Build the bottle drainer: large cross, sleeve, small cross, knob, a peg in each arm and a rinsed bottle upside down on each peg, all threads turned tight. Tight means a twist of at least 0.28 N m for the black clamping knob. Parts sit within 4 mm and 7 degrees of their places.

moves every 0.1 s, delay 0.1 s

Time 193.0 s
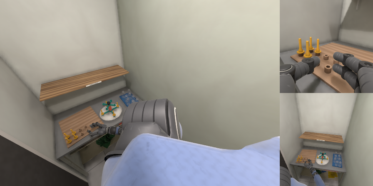C538 R370724381402513515515499599030t500473677i515525678m485526678e554675340 E423538

R461504470500496500500e467511500
R471504476500497499500
R483501485500498499500
R493500493
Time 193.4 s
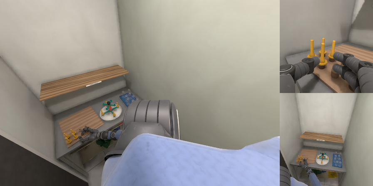C538 R354727369401513510510499600030t500473677i515525678m485526678e540680339 E423538

hold
R501498499
hold
R499499499
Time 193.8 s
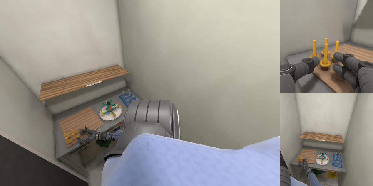C538 R351727367401514509509499600030t500473677i515525678m485526678e538681339 E423538

R493501499
R486502499500499500500
R479504499499499500500
R476505500
